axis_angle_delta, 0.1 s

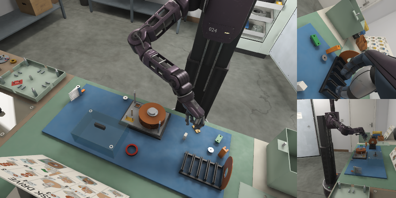R 496 11 157, 32 3 -95, 12 99 7, 22, tips 12 22 105, 20 57 106, 6 58 106, -8 33 56, -18 32 50. Base. Camera 987 -20 799, -63 -22 -74, -37 93 5

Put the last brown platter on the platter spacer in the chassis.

position: 1.5 6.2 0.4; rotation: -0.01 -0.90 0.45 6.7; gripper: 1.3; thumb: 0.0 0.4 -0.1; index: 0.0 -0.5 -0.1; middle: 0.0 -0.4 0.0; ring: 0.0 0.0 0.0; little: 0.0 0.0 0.0
base: 0.0 0.0 0.0
